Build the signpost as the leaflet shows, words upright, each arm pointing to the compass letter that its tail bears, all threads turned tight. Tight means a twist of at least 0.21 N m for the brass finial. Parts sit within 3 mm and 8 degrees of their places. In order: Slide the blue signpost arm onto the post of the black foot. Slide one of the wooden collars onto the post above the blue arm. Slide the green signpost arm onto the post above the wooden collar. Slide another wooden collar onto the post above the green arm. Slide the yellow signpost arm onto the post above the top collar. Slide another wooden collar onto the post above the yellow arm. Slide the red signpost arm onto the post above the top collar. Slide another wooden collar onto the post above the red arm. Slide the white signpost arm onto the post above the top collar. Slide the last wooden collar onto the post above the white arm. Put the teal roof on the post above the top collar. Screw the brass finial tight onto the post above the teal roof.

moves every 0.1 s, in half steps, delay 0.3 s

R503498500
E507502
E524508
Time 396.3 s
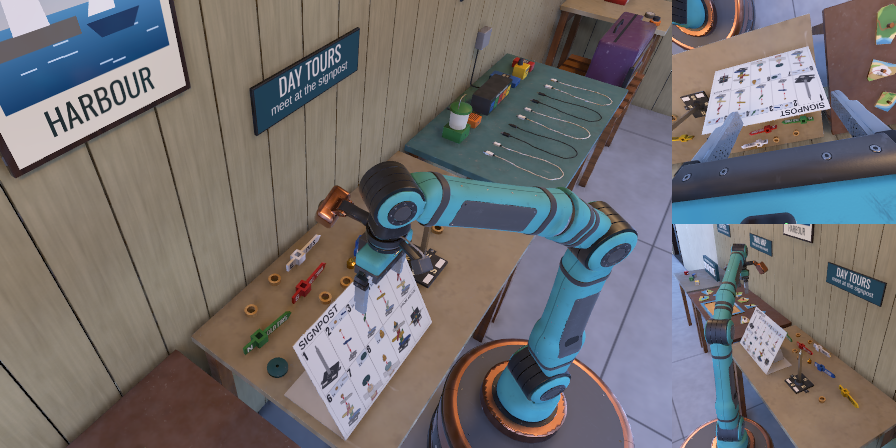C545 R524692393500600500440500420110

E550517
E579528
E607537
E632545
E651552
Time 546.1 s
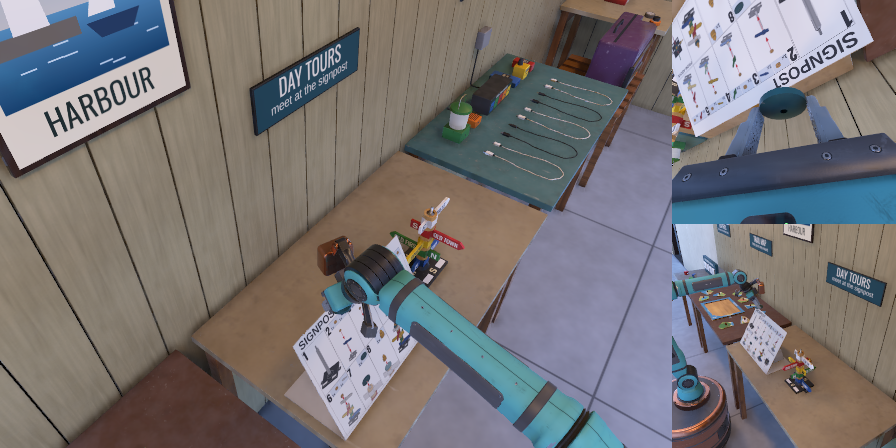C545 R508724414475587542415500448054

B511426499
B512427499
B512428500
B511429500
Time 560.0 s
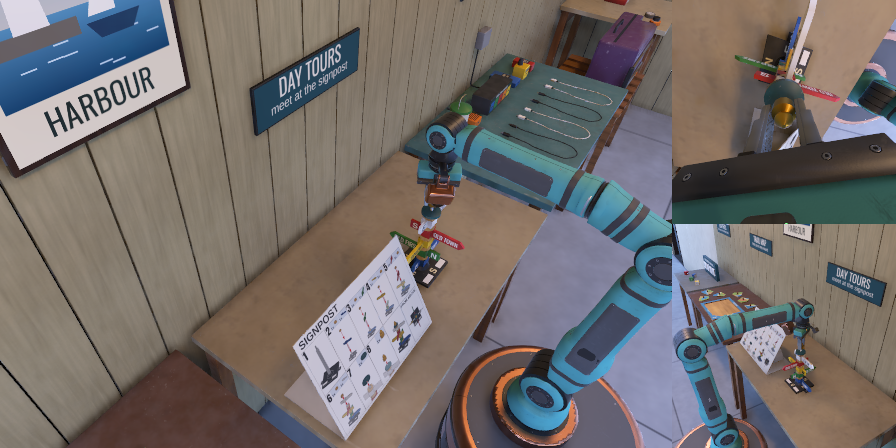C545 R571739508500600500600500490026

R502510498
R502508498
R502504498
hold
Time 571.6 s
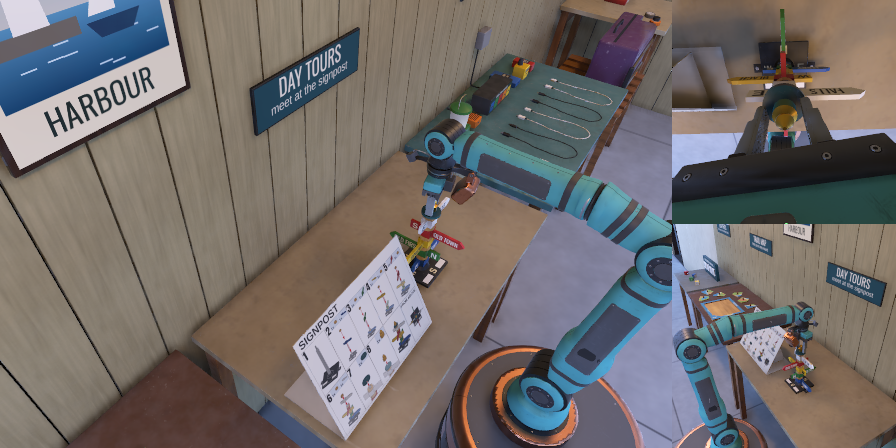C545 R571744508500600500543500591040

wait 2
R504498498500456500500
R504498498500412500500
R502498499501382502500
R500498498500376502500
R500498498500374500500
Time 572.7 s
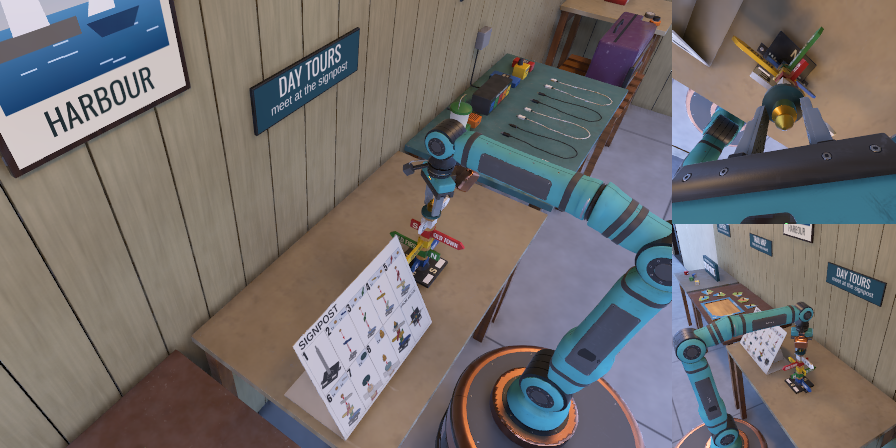C545 R571744508500600500461500592040

R502498499500376500500
R501498497500376500500
R502498498500374500500
R502498498500374500500
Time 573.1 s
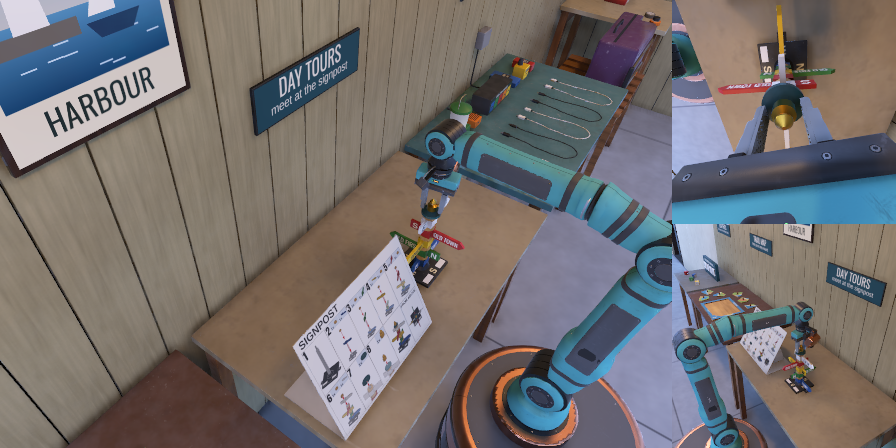C545 R571744508500600500407500536040

R502498499500374500500
R501498498500376500500
R501498498500376500500
R501498499499376501500
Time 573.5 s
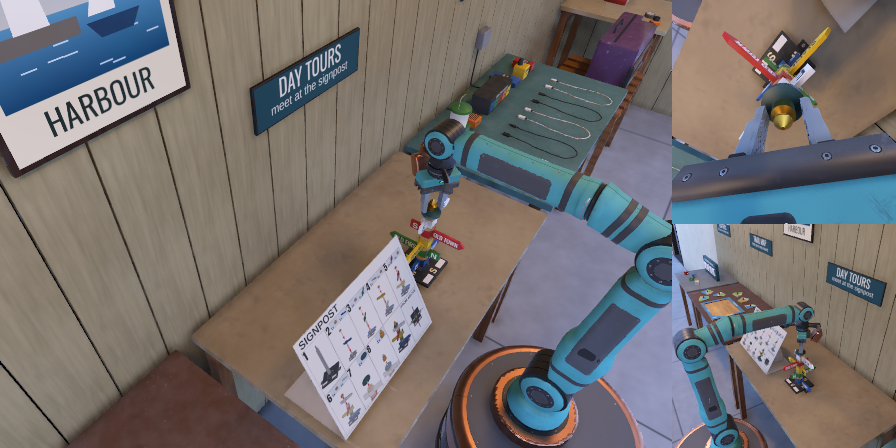C545 R571744508500600500410500457040

R502498499499374503500
R502498499501374502500
R502498500500374500500
R502498500500376500500
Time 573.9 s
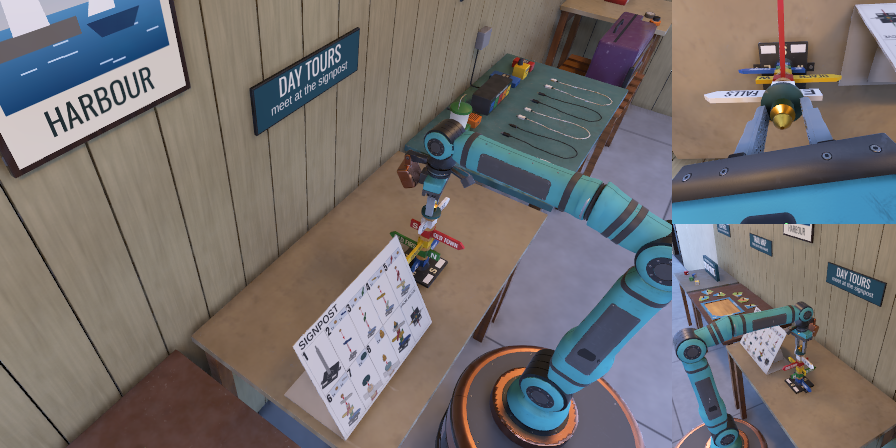C545 R571744508501600500468500405040

R500498500500376500500
R501498498500374500500
R503498497500374500500
R502498499500374500500
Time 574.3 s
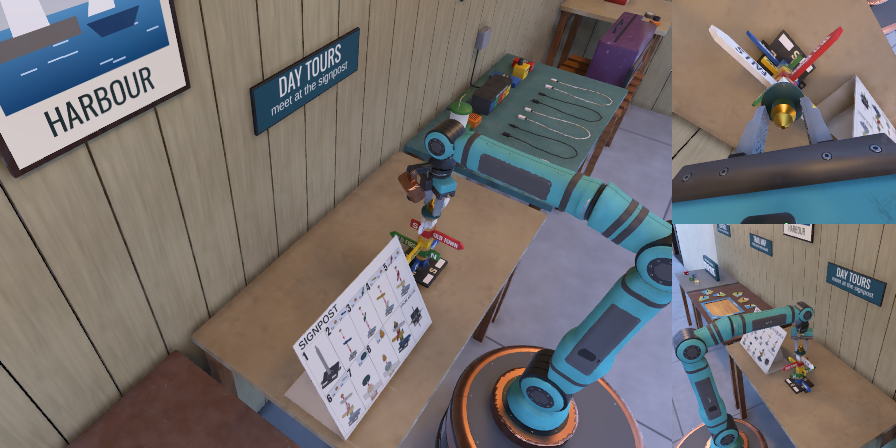C545 R571744508500600500546500411040

R502498499500376500500
R502498499500376500500
R502498498500380500500
R502498498500402500500
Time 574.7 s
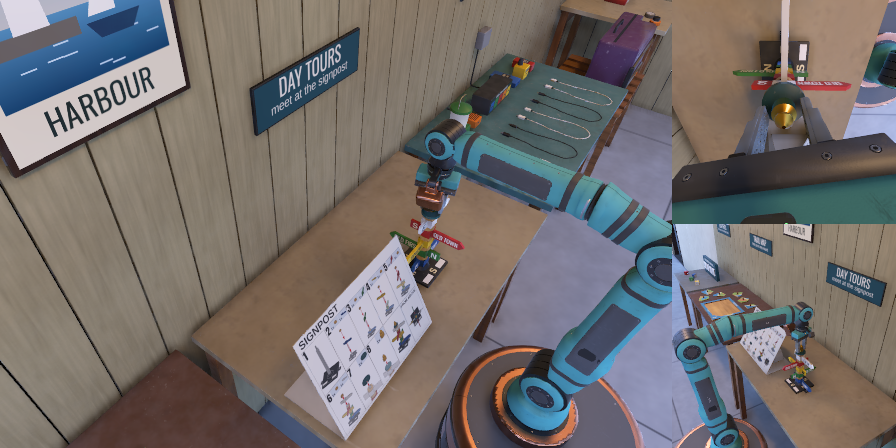C545 R571744508500600500596500472040

R501498498501432498460
R501498498501464498500
R501498498500484500500
hold
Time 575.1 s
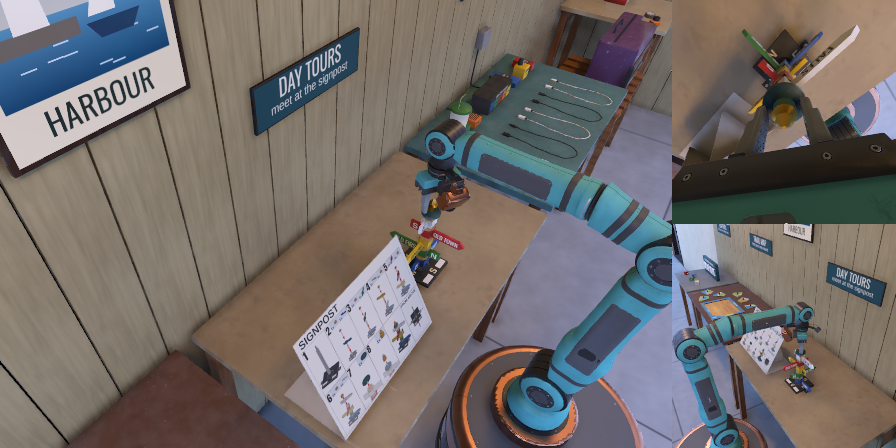C545 R571744508500600500589500545040

hold
hold
hold
hold
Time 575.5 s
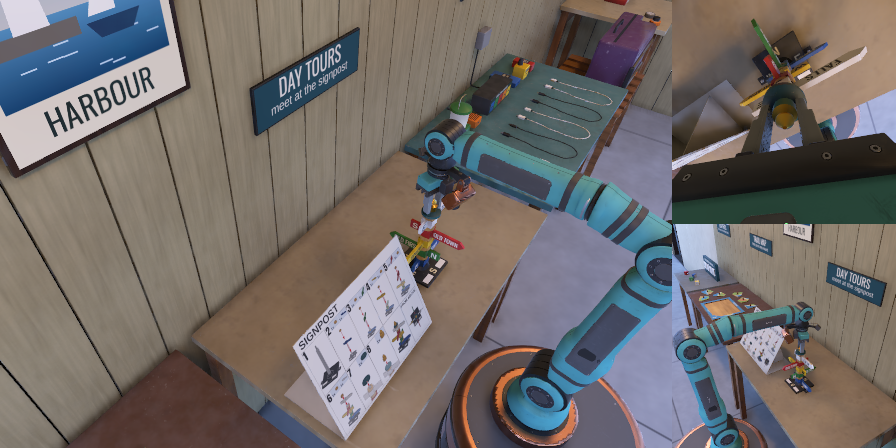C545 R571744508500600500580500560027

R501498498500544500500
R501498498500590500500
R501498498500620500500
R501498498500624500500
R500498498500624500500
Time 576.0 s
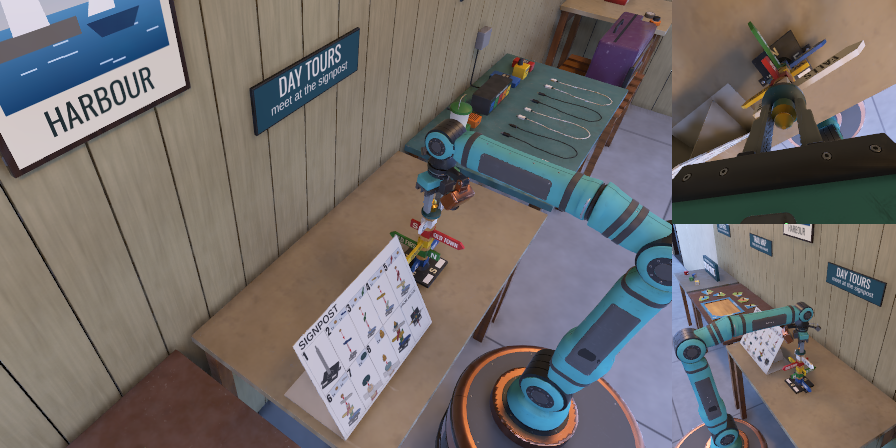C545 R571744508500600500588500547027

R500498498500626500500
R500498498500626500500
R501498497500626500500
R500498497500624500500
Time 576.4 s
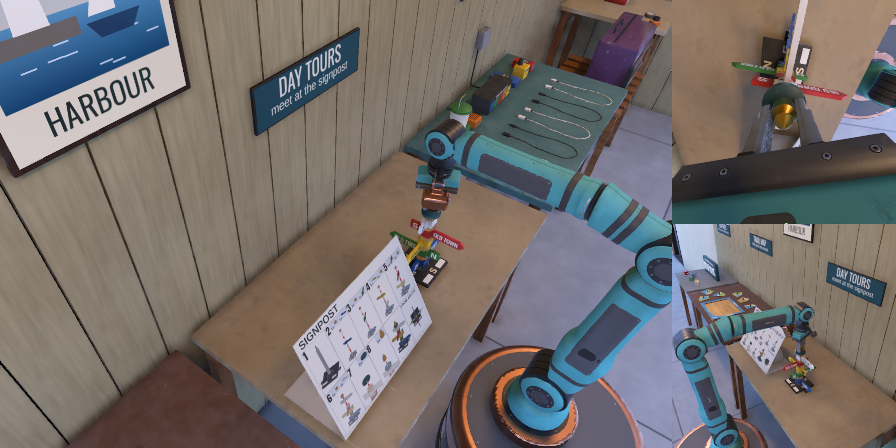C545 R571744508500600500595500470027

R501498499500624500500
R501498498500624500500
R501498498500626500500
R500498498500626500500
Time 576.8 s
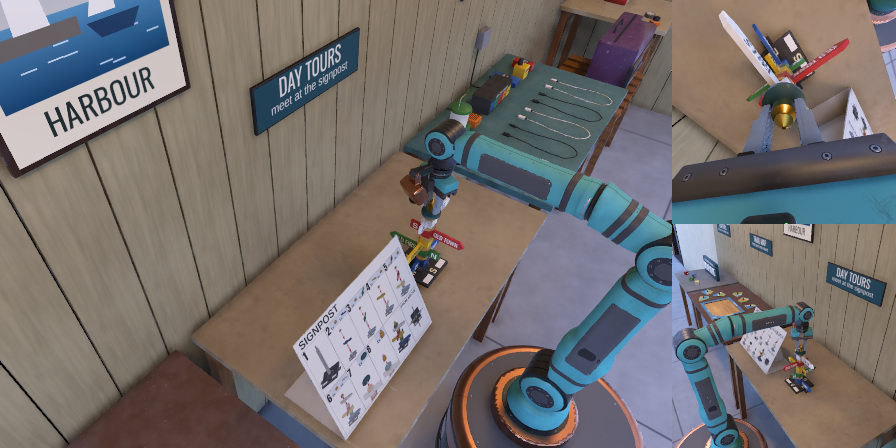C545 R571744508500600500544500410027

R502498498500626500500
R501498498500626500500
R501498497500624500500
R500498497500624500500
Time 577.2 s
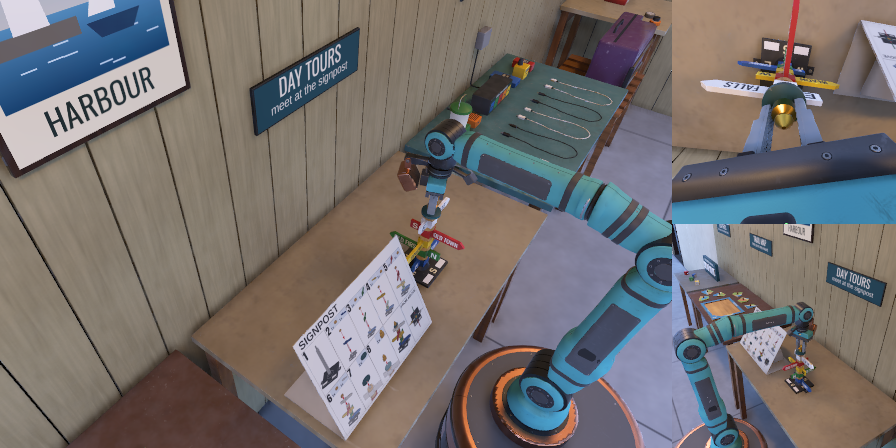C545 R571744508500600500465500406027

R500498497500624500500
R502498497500626500500
R501498496500626500500
R500498496500626500500
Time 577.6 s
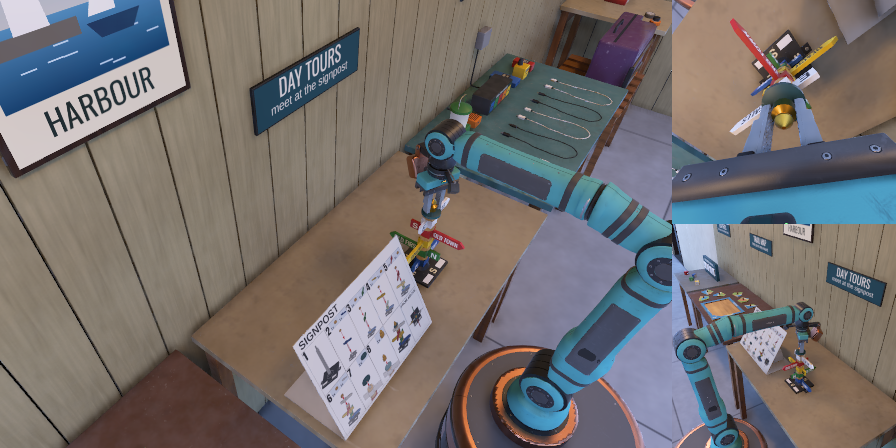C545 R571744508500600500409500460027

R500498496500626500500
R499498498500624500500
R501498497500624500500
R500498497500624500500
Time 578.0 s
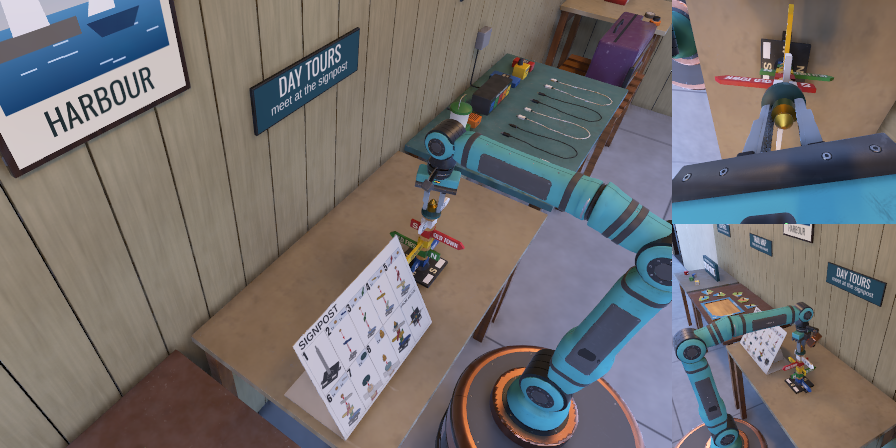C545 R571744508500600500408500538027

R500498497500626500500
R499498497500626500500
R499498498500622500500
R500498498500598500500
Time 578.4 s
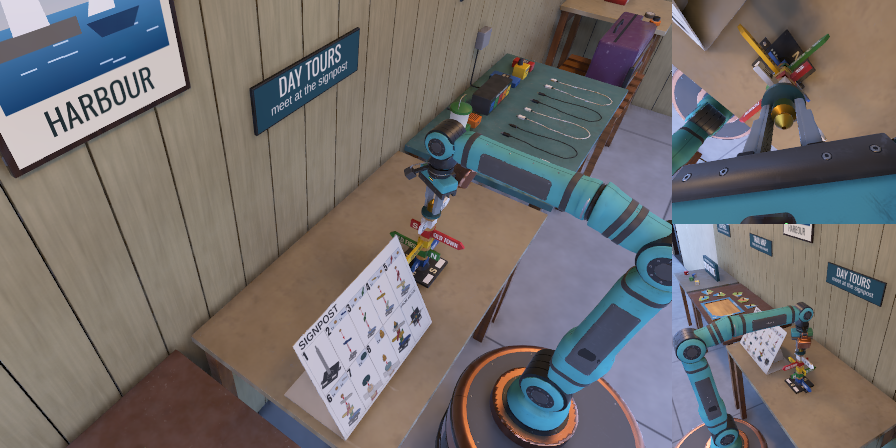C545 R571744508500600500463500593027

R500498498500568500513
R499498498500536500500
R499498498500516500500
hold
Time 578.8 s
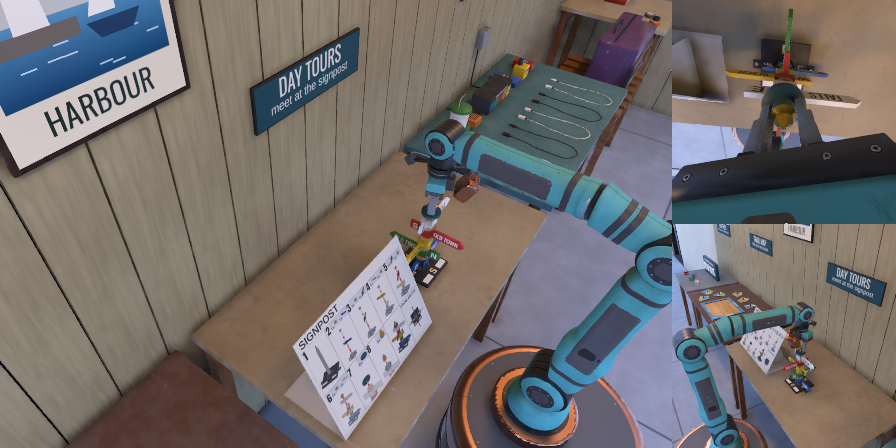C545 R571744508500600500533500594027

hold
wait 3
R502498499500456500500
R502498499500410500500
R502498499501380502500
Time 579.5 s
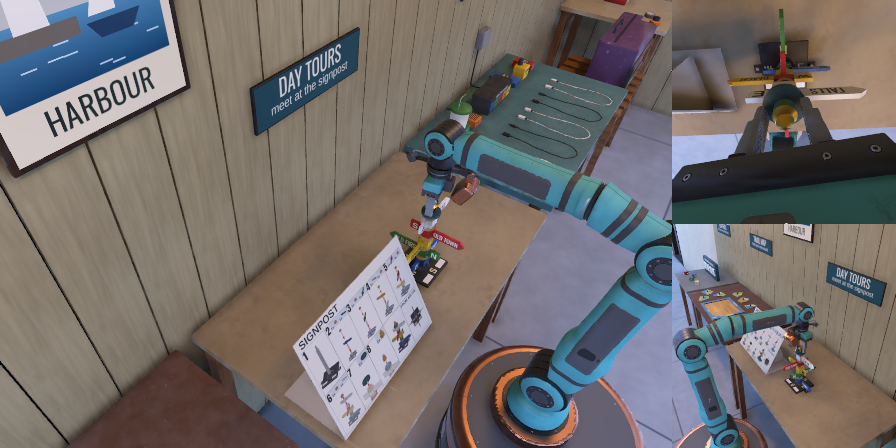C545 R571744508500600500543500590040

R502498498500376502500
R502496498500376500500
R502498498502374500500
R501498498502374501500
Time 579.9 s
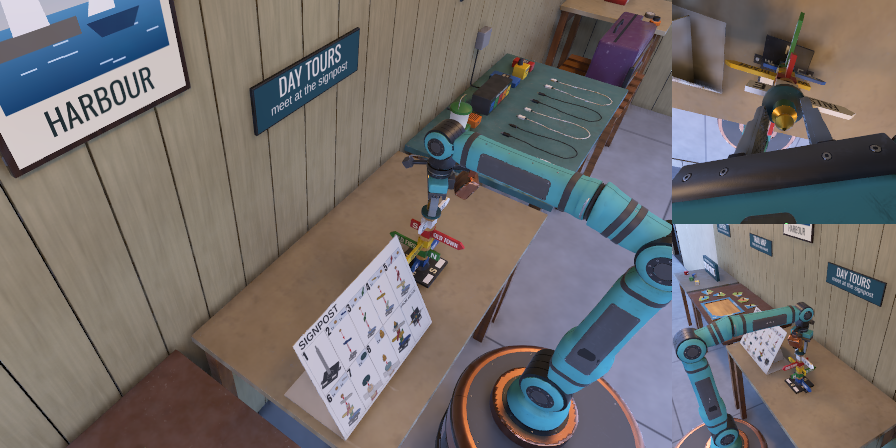C545 R571744508500600500500500600040

R501498498500374500500
R501498499500376500500
R502498499500376500500
R504498499501376502500
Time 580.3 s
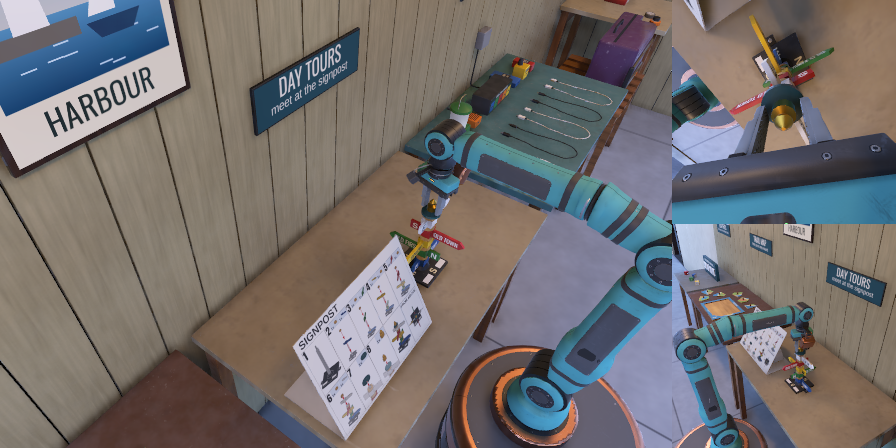C545 R571744508500600500428500569040

R502498498500374500500
R502498498500374500500
R500498498500374500500
R503498499499376502500
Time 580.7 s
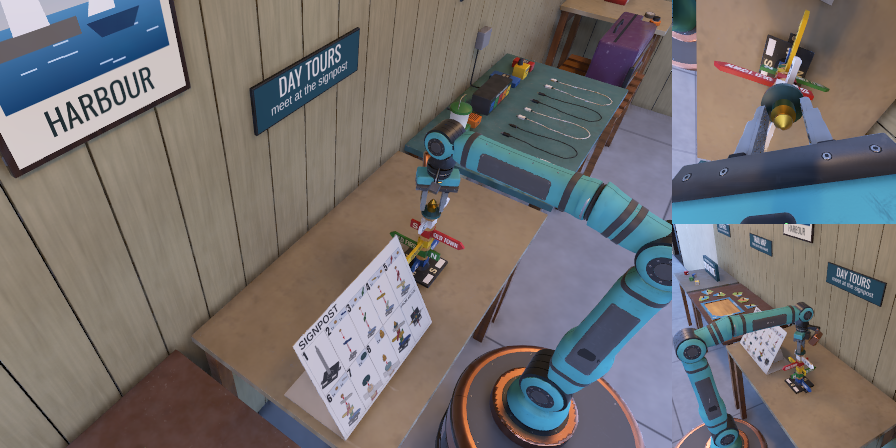C545 R571744508500600500400500496040

R503498500499376502500
R502498499500376500500
R502498499501374502500
R502498499501374502500
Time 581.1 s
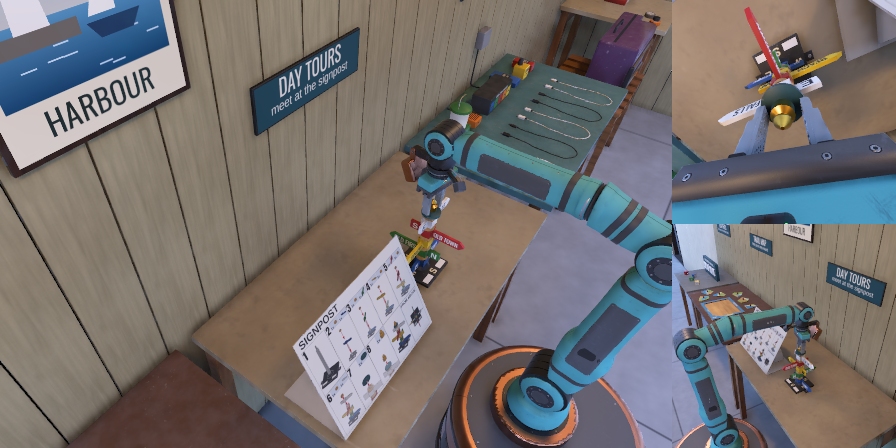C545 R571744508500600500434500425040

R502498500500374500500
R500498498500376500500
R501498498500376500500
R501498498500376500500
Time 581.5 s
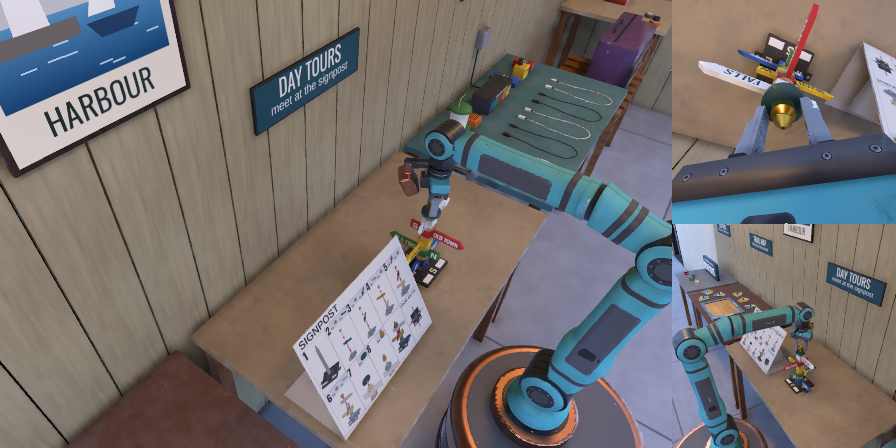C545 R571744508500600500508500400040

R503498500500374500500
R502498499500374500500
R502498499500374500500
R502496499500376500500
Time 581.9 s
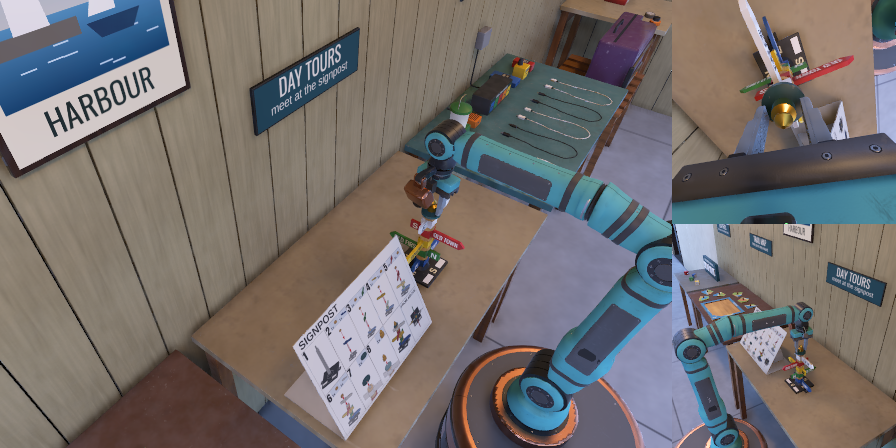C545 R571744508500600500577500437040

R502498500500380498500
R502498498500404498500
R501498498500432500460
R501498498500462500500
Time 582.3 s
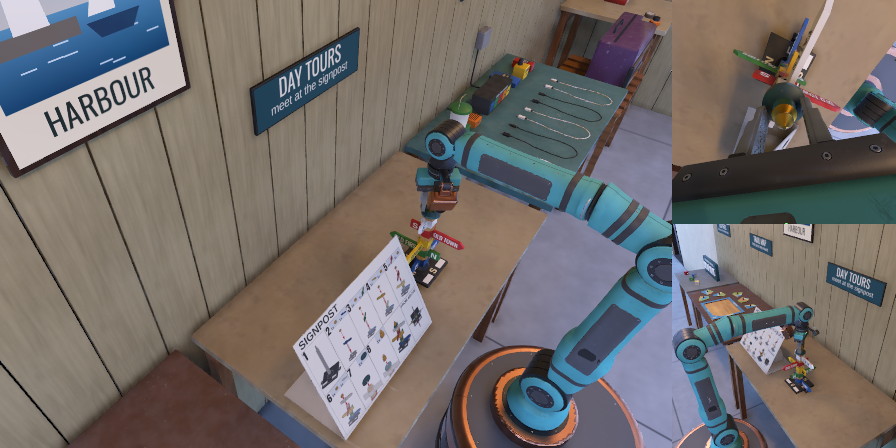C545 R571744508500600500599500512040

hold
hold
hold
R501498498500500500500
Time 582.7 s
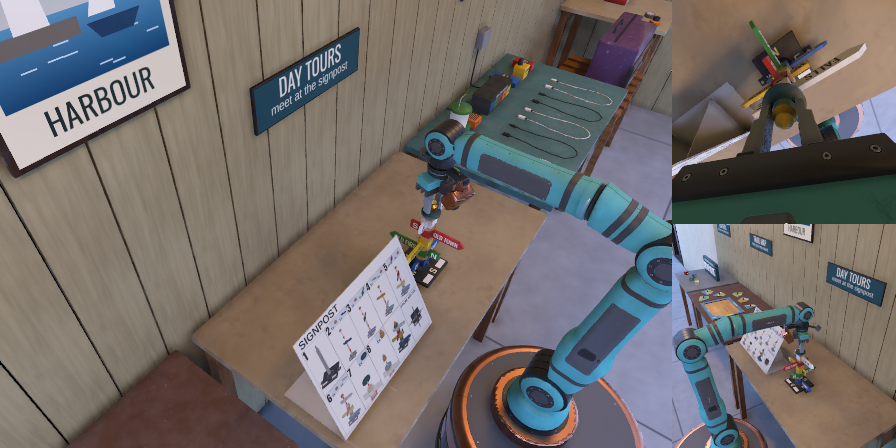C545 R571744508500600500581500558027

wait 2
R500498497500546500500
R500498497500590500500
R499498497500620500500
R501498498500626500500
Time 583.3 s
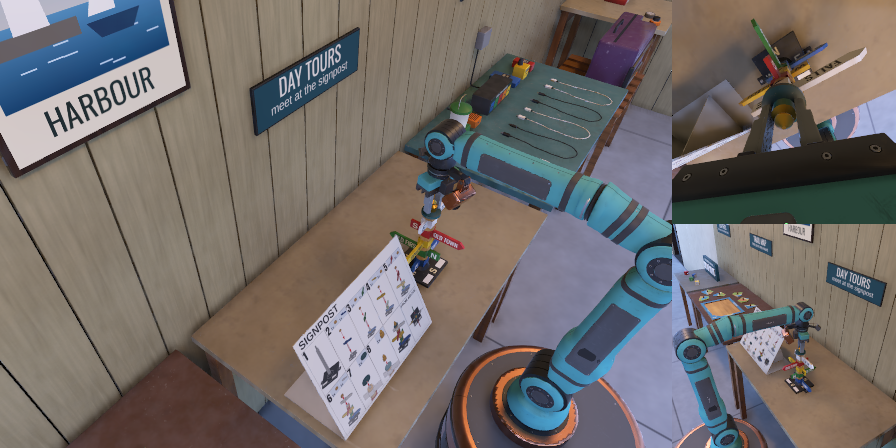C545 R571744508500600500581500559027

R500498498500626500500
R500498498500626500500
R500498498500626500500
R501498497500626500500
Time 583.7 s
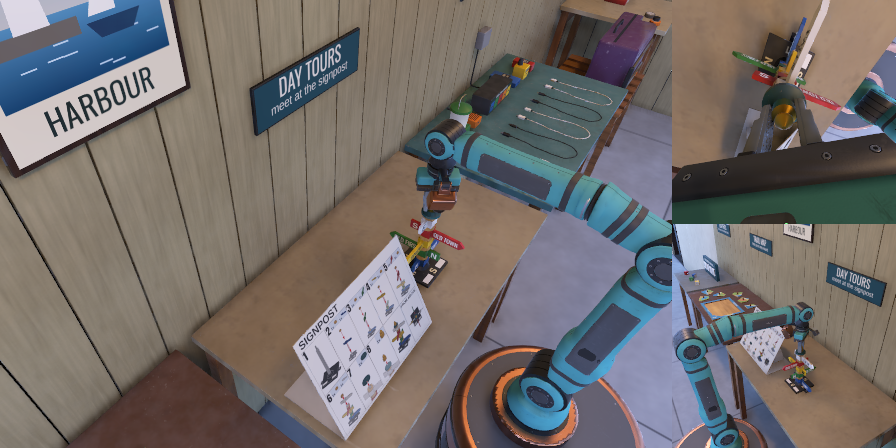C545 R571744508500600500599500489027

R500498497500626500500
R500498497500626500500
R501498498500626500500
R501498498500626500500
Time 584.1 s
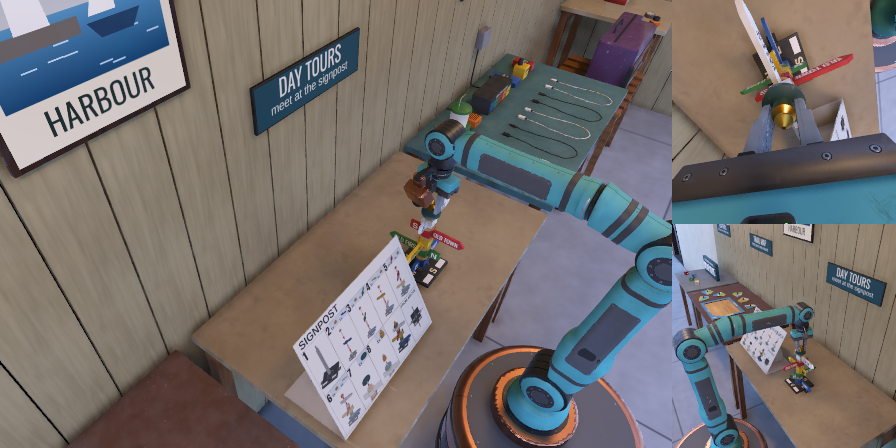C545 R571744508500600500561500421027

R500498498500626500500
R500498498500624500500
R501498498500624500500
R501498497500624500500
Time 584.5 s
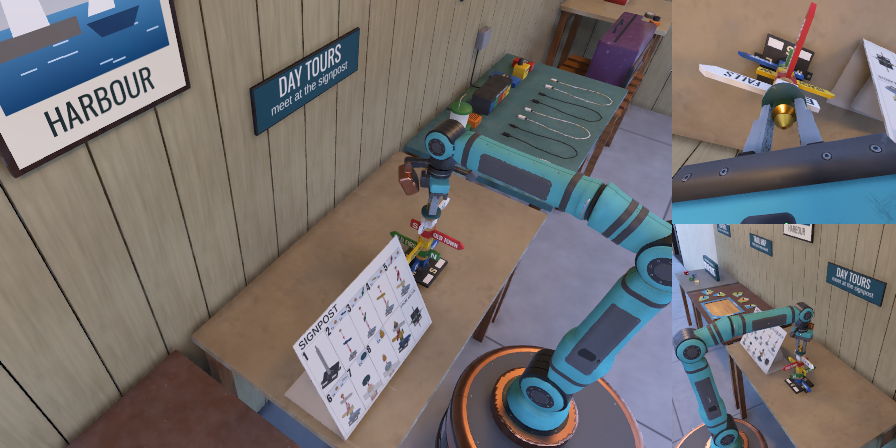C545 R571744508500600500485500401027

R500498497500626500500
R500498497500626500500
R499498497500626500500
R501498498500626500500
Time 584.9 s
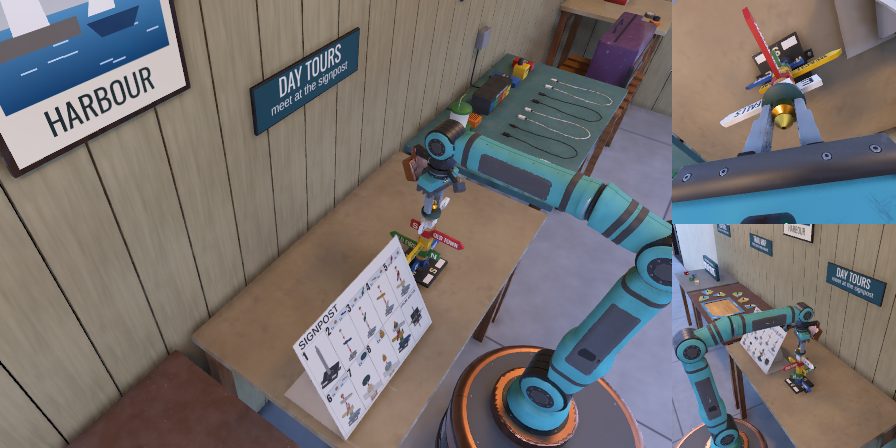C545 R571744508500600500418500442027

R500498498500624500500
R500498498500624500500
R499498498500626500500
R501498497500626500500
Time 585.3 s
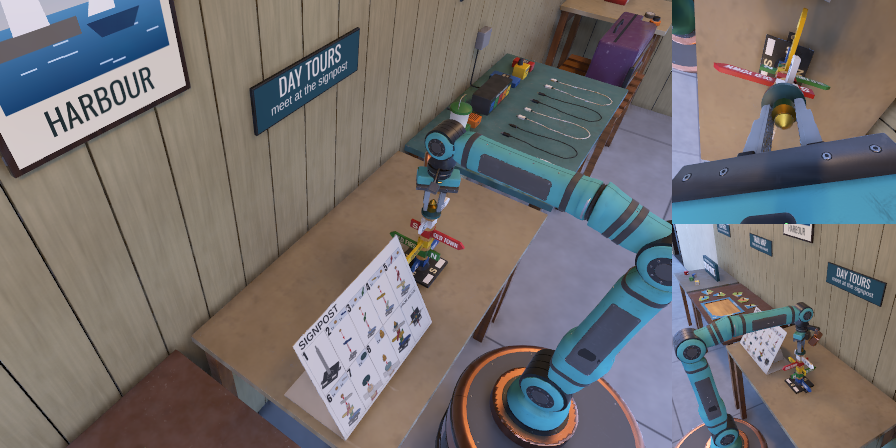C545 R571744508500600500402500519027

R500498497500626500500
R500498497500624500500
R499498497500624500500
R501498498500620500500
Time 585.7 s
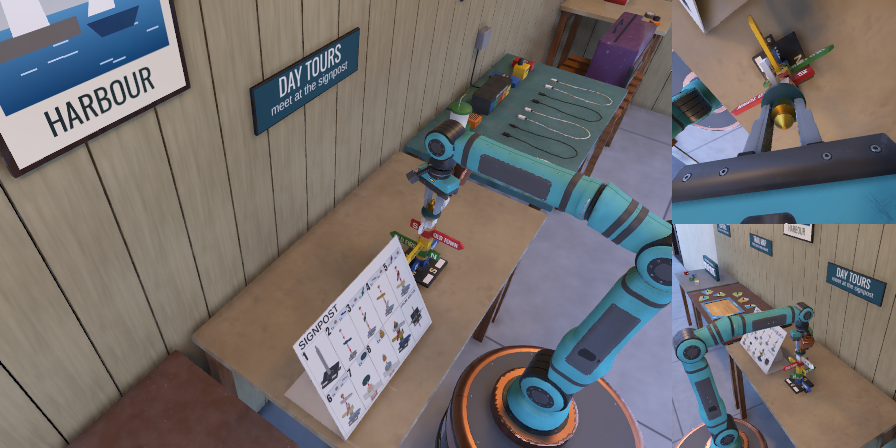C545 R571744508500600500446500584027

R500498498500598500500
R500498498500568500513
R499498498500538500500
hold
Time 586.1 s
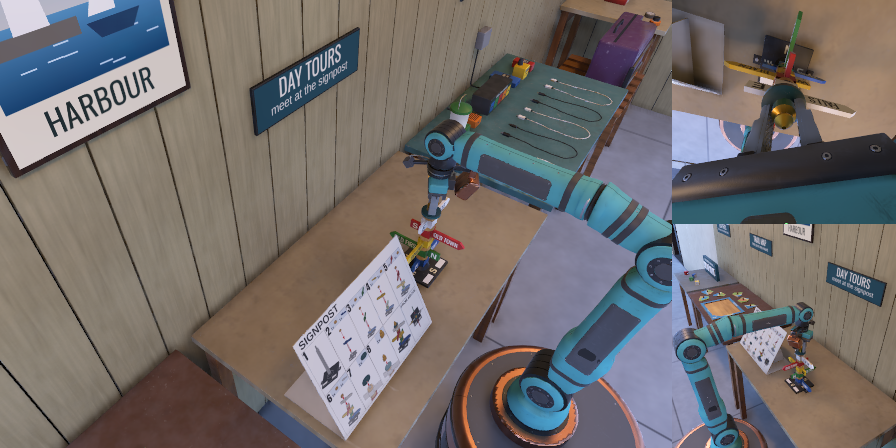C545 R571744508500600500521500598027

hold
hold
R502498499501456502500
R502498499500412500500
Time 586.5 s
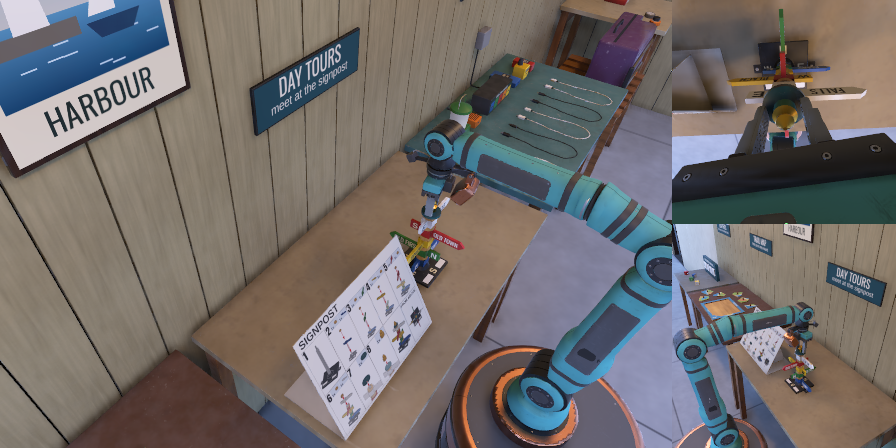C545 R571744508500600500543500590040

R502498499500382500500
R502498498500376500500
R502498498500376500500
R502498498500376500500
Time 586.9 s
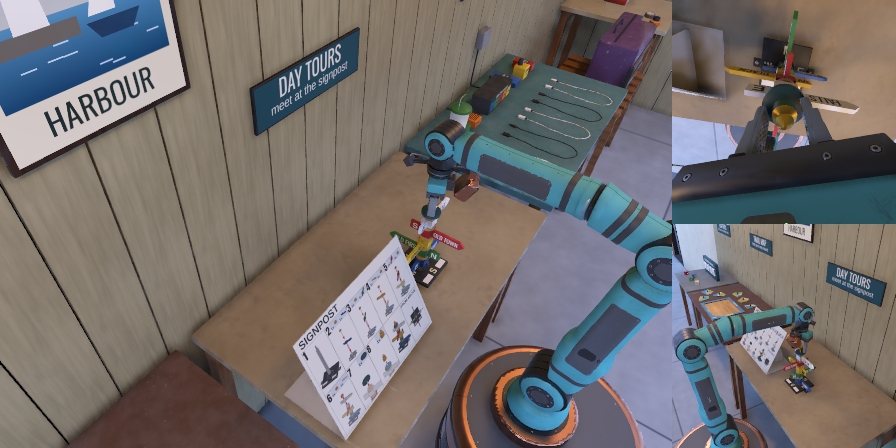C545 R571744508500600500511500599040

R501498498500374500500
R501498498502374501500
R501498499501376501500
R503498498501376502500
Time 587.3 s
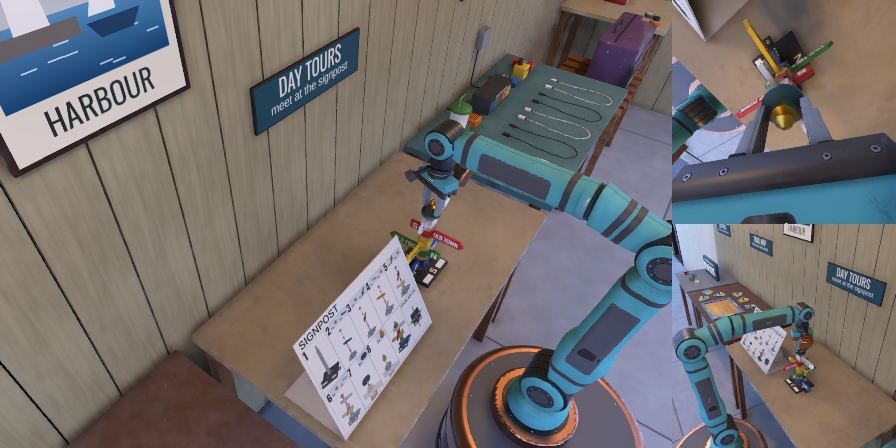C545 R571744508500600500436501577040

R502498499500376500500
R502498498500376500500
R502498498500376500500
R502498499500376500500
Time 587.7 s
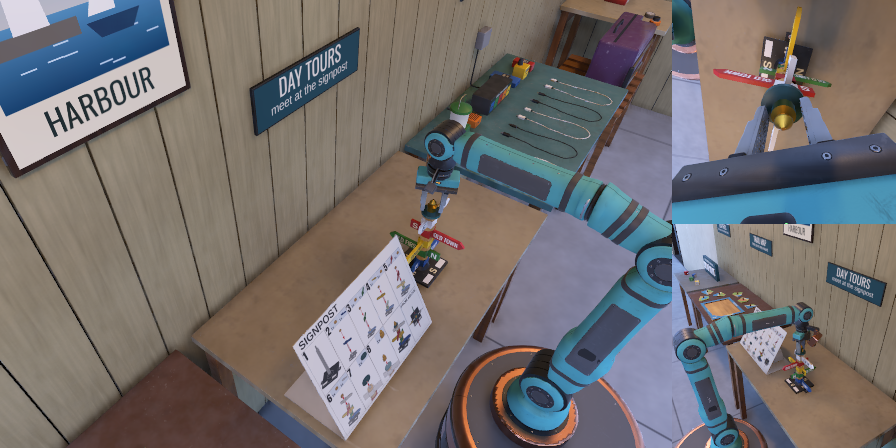C545 R571744508500600500400500507040

R503498499500374500500
R501498498500374500500
R501498499500376500500
R502498499500376500500
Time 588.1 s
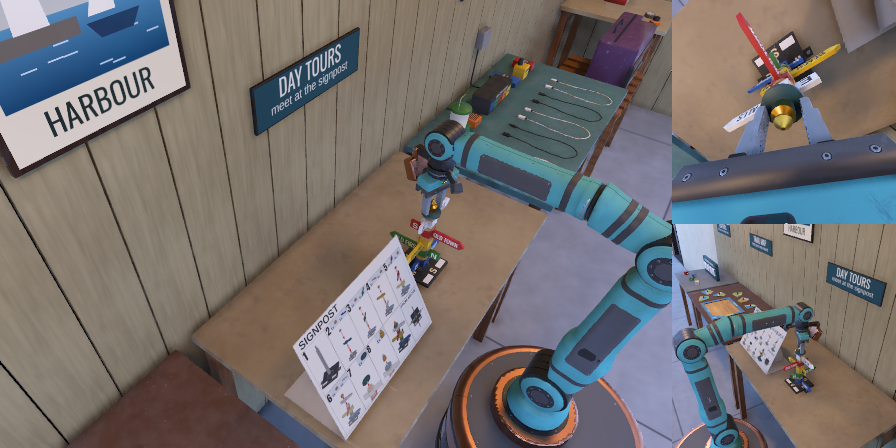C545 R571744508500600500425500433040

R502498499498376501500
R502498500498376500500
R500498500500376500500
R501498498500376500500
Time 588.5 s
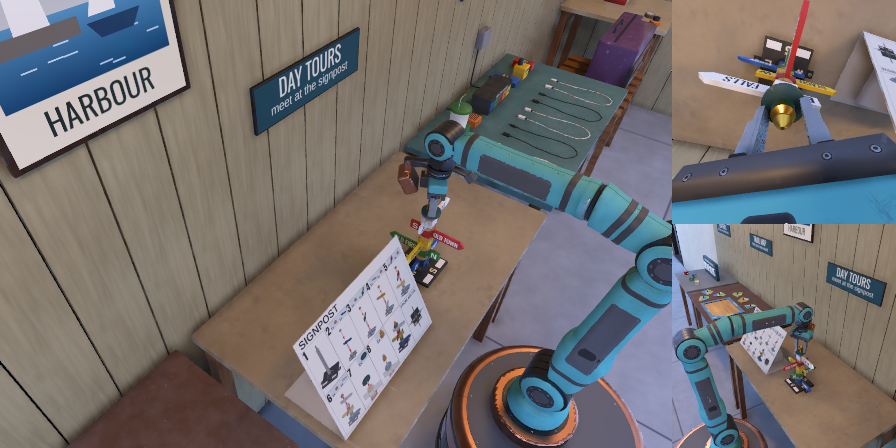C545 R571744508500600500496500400040

R501496498500374500500
R501496498500380500500
R502498499500404500500
R502498499500432500460
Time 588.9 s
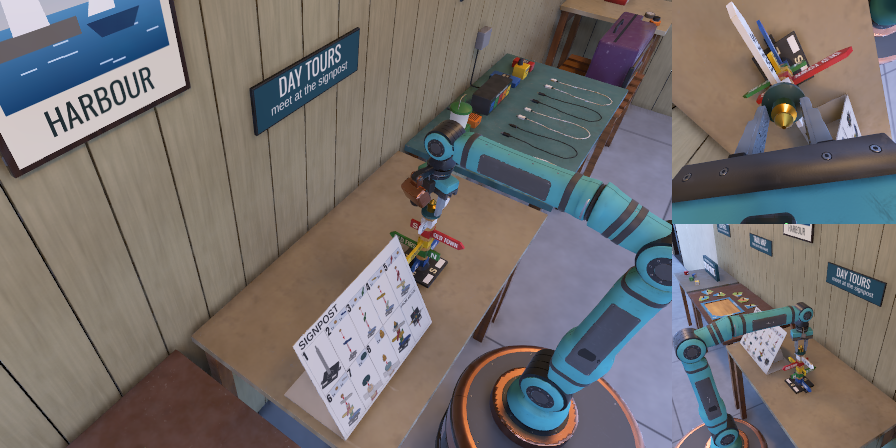C545 R571744508500600500569500428040

R502498499500462500500
R502498499
R500498500500496500500
hold
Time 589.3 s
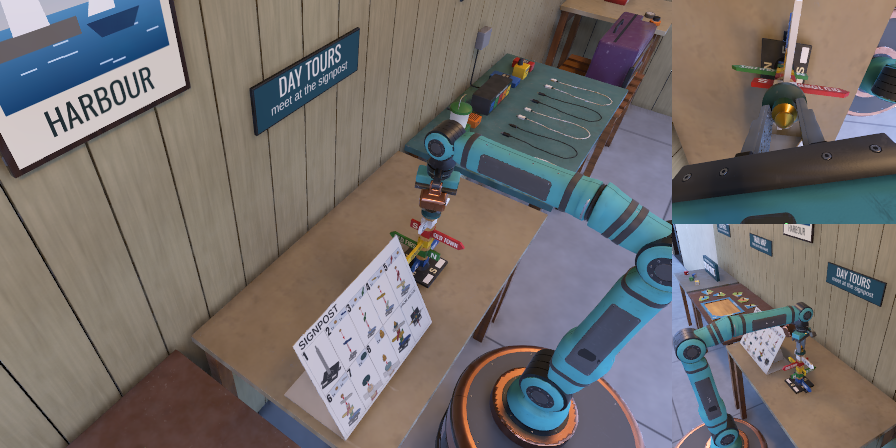C545 R571744508500600500597500477027

hold
R500498500500546500500
R500498500500592500500
R502498499500622500500
R502498499500628500500
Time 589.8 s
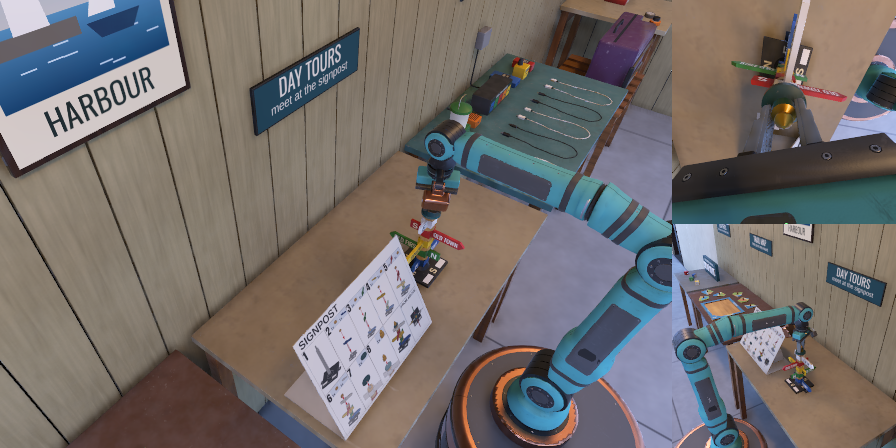C545 R571744508500600500598500481027

R502498499500630500500
R501498499500630500500
R501498498500628500500
R503498499500628500500
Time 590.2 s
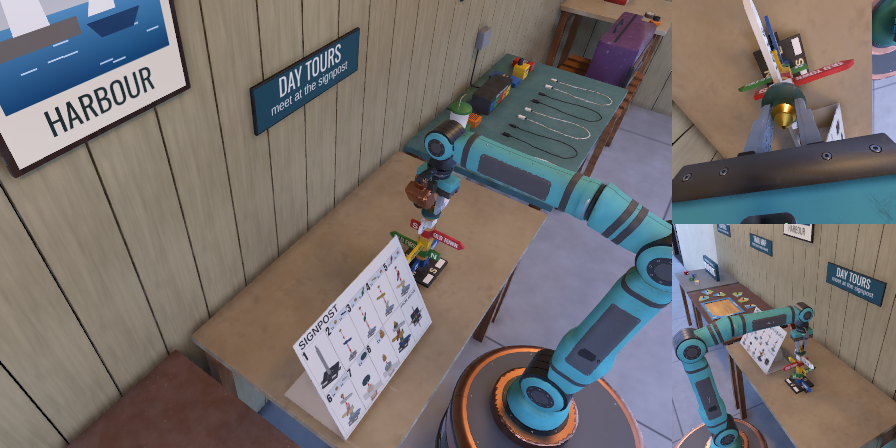C545 R571744508500600500566500425027

R502498498500626500500
R502498498500626500500
R501498497500628500500
R503498496500628500500
